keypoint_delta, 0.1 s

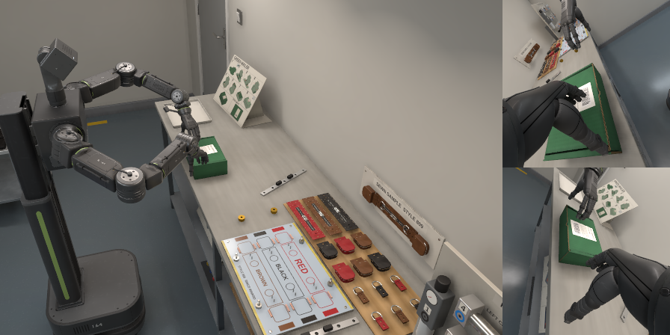R -225 997 1502, 0 100 0, 29 0 96, 81, tips 12 -10 103, 18 88 105, 3 89 106, -11 90 102, -23 85 87. L -295 1017 1777, -9 100 -3, -60 -3 80, 81, tips 12 10 103, 18 -89 104, 3 -89 105, -11 -90 102, -24 -88 86. Base. Camera 1947, 0 55 83, 100 -1 0

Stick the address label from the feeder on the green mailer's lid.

R500500500502500505499500496t500500500i500501500m500500500r500500500l500502499 L472493549500501495515500509t500500500i500500500m500500501r500500500l500500500 B500500500
